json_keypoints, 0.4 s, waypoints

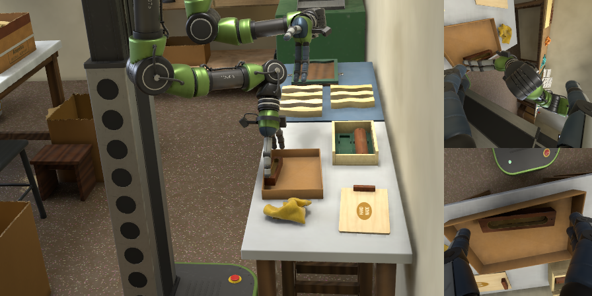R 334 -132 50, 5 3 -100, 10 99 3, 126, tips 0 -85 140, 12 84 141, -12 84 141. L 392 -5 300, -19 -85 -50, -17 -47 86, 126, tips 0 85 139, 12 -84 141, -12 -84 140. Base. Camera 477 -1714 826, -16 89 -42, 99 14 -7
{"right": {"points": [327.8, -135.5, 170.3, 326.0, -204.9, 48.1, 341.3, -59.7, 52.8], "thumb": [0.0, -85.3, 139.7], "index": [11.5, 83.8, 140.9], "middle": [-11.5, 83.8, 140.6]}, "left": {"points": [414.8, 96.7, 359.6, 379.8, -39.3, 362.9, 405.0, 29.7, 236.6], "thumb": [0.0, 85.2, 139.2], "index": [11.5, -84.0, 140.5], "middle": [-11.5, -84.4, 140.3]}, "base": [0.0, 0.0, 0.000]}

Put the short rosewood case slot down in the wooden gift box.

{"right": {"points": [333.8, -134.5, 147.8, 326.9, -205.5, 26.8, 342.2, -60.3, 28.8], "thumb": [0.0, -85.7, 139.9], "index": [11.5, 84.1, 140.7], "middle": [-11.5, 84.4, 140.5]}, "left": {"points": [414.4, 96.5, 359.8, 379.3, -39.5, 363.0, 404.6, 29.5, 236.7], "thumb": [0.0, 85.4, 138.9], "index": [11.5, -84.2, 140.2], "middle": [-11.5, -84.0, 140.0]}, "base": [0.0, 0.1, 0.000]}
